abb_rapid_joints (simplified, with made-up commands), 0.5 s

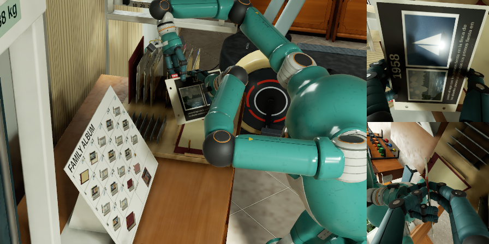R joints 124 94 -88 89 147 -96 93, 444 -290 215, -27 59 -76, 29 -70 -65, 0, tips 0 -8 145, 12 7 146, -12 8 146. L joints 115 18 -64 107 55 -67 51, 384 -271 154, 31 -69 -65, -25 61 -76, 126, tips 0 82 141, 12 -82 141, -12 -83 141. Torso joints 392. Base. Camera 691 1389 1104, -13 -84 -53, -99 12 5
T_ROB_R: MoveAbsJ [124.2,94.5,-88.2,89.0,147.5,-96.2,93.3], v10, fine, tool0;
T_ROB_R: g_MoveTo 0.0;
T_ROB_R: Set_thumb [0.0,-7.5,144.7];
T_ROB_R: Set_index [11.5,7.2,145.9];
T_ROB_R: Set_middle [-11.5,8.2,146.2];
T_ROB_L: MoveAbsJ [114.9,18.2,-64.1,107.4,54.7,-67.3,50.8], v10, fine, tool0;
T_ROB_L: g_MoveTo 126.1;
T_ROB_L: Set_thumb [0.0,82.2,140.7];
T_ROB_L: Set_index [11.5,-82.3,141.1];
T_ROB_L: Set_middle [-11.5,-82.6,141.2];
Set_torso [392.0];
Set_base [0.0,0.0,0.0];

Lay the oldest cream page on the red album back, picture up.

T_ROB_R: MoveAbsJ [124.2,94.4,-88.2,89.0,147.5,-96.2,93.4], v10, fine, tool0;
T_ROB_R: g_MoveTo 7.7;
T_ROB_R: Set_thumb [0.0,-12.8,144.3];
T_ROB_R: Set_index [11.5,11.4,145.9];
T_ROB_R: Set_middle [-11.5,13.0,145.9];
T_ROB_L: MoveAbsJ [114.9,18.2,-64.2,107.3,54.8,-67.4,50.8], v10, fine, tool0;
T_ROB_L: Set_thumb [0.0,67.6,146.6];
T_ROB_L: Set_index [11.5,-69.9,146.2];
T_ROB_L: Set_middle [-11.5,-69.6,146.8];
